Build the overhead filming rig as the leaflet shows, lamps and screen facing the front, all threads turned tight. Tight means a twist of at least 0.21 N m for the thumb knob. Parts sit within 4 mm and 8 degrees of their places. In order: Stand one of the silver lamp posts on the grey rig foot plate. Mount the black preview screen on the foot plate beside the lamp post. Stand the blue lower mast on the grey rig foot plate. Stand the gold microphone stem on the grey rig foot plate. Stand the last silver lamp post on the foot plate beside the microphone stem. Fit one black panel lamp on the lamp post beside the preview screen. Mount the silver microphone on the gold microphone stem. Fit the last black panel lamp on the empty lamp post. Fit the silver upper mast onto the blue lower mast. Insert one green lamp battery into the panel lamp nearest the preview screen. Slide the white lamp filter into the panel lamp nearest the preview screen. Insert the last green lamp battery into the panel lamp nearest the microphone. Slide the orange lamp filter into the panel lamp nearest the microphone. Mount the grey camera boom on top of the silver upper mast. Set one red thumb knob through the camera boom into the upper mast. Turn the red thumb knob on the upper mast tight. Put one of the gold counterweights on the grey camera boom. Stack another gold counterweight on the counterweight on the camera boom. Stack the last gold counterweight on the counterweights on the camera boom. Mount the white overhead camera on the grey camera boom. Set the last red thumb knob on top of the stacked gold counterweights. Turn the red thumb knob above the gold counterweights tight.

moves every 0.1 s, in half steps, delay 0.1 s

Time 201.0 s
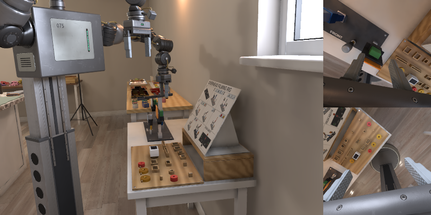C512 R477498512500600500447500415110e420398490 L499561644500600501549501413051e476467693

L490546385500466500500
L482552391500466500500
L476556390500466500500e587564409
L470558396500464500500
L469558397499464499500
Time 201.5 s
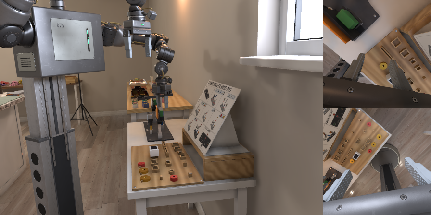C512 R477498512500600500447500415110e420398490 L495574617500600501572501431051e498483672

L463562397499466499500e562566388
L460562397499466501500e557558377
L459560401500466500500e551550371
L454560403500466500500e534558374
L449560405500468500500e519564375
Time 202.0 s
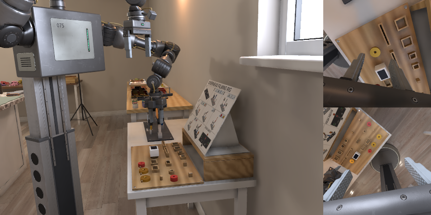C512 R477498512500600500447500415110e420398490 L485589592500600500589500454051e511498643

L443560408500470500500e506566376
L440562411500470500500e499556371
L440562414500472500500e489556378
L441562415500474500500e476560390
L441558421499476499500e466562406
